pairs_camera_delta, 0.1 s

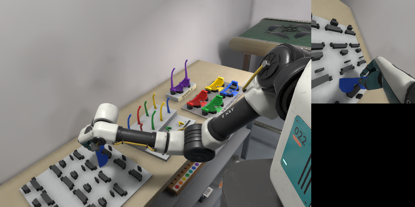R -244 183 884, 12 67 73, -99 -1 17, 0, tips 15 38 125, 16 57 127, 6 44 68, -10 41 61, -21 40 55. Base. Camera 697, -9 -82 -56

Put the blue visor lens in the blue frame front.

position x=+0 y=+0 z=+0 grip=+51 thumb thumb_x=+0 thumb_y=-44 thumb_z=+0 index index_x=-1 index_y=+40 index_z=-1 middle middle_x=+0 middle_y=+0 middle_z=+5 ring ring_x=+0 ring_y=+0 ring_z=+2 little little_x=+0 little_y=+0 little_z=+2 | base forward=+0 left=+0 turn_left=+0.0
